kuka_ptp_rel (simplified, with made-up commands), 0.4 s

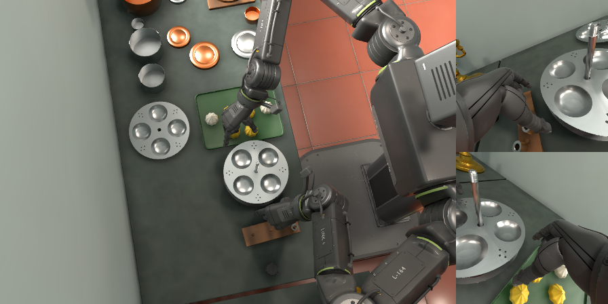R joints 96 63 -115 130 50 -40 76, 441 -136 81, -10 31 -94, 96 26 -1, 52, tips 13 -5 105, 12 83 106, 6 37 62, -8 34 56, -18 33 49. L joints 107 33 -127 141 35 -73 143, 400 65 85, 7 -30 -95, -97 -23 0, 51, tips 12 4 104, 13 -82 106, 5 -37 62, -9 -33 55, -18 -33 49. Torso joints 672. Base. Camera 553 270 1402, -5 -27 -96, -98 20 0

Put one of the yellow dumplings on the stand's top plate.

R: PTP_REL {A1 1.39, A2 6.59, A3 -3.19, A4 -11.41, A5 47.61, A6 8.13, A7 -56.65}
R: GRIP(29.1)
R: SET_thumb({thumb_x 0.2, thumb_y 11.2, thumb_z 0.4})
R: SET_index({index_x 0.1, index_y -11.0, index_z 0.7})
L: PTP_REL {A1 1.94, A2 23.84, A3 0.26, A4 -6.90, A5 5.02, A6 24.63, A7 -30.79}
L: GRIP(23.7)
L: SET_thumb({thumb_x 0.1, thumb_y -16.7, thumb_z 0.4})
L: SET_index({index_x 0.0, index_y 16.3, index_z 0.3})
SET_torso({t1 -1.2})
